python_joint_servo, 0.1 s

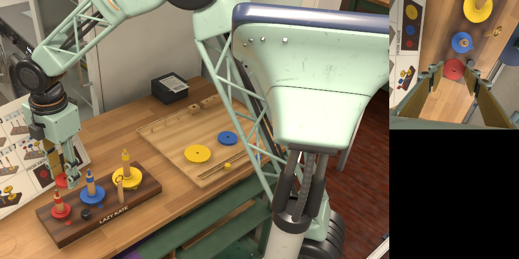R joints -29 24 109 0 47 103, 625 324 177, 0 0 -100, -96 -27 0, 54. Torso joints 22. Base. Camera -236 603 1012, 59 -52 -62, -64 -77 4
arm.servo_j([-0.500, 0.418, 1.909, -0.001, 0.816, 1.798])
arm.gripper.move(0.054)
torso.move(0.022)
base.move(0.000, 0.000, 0.000)

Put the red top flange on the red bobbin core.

arm.servo_j([-0.527, 0.432, 1.890, 0.000, 0.820, 1.822])
arm.gripper.move(0.044)
